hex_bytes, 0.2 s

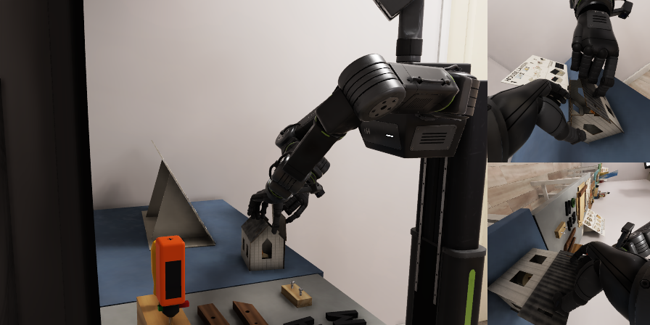R 106 365 1244, -72 68 -15, 20 0 -98, 42, tips 13 2 98, 13 76 100, 5 37 63, -9 34 56, -18 33 50. L 65 361 1186, -9 98 20, 40 22 -89, 63, tips 12 -2 104, 18 -78 105, 3 -77 105, -10 -77 102, -23 -77 91. Base. Camera 487, 0 17 99, 100 -1 0

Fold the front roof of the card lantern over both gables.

7E17FB8588008008007AC80080080080080080080080080080080080080080080080080080080080080041E800800800800800800800800800800800800800800800800800800
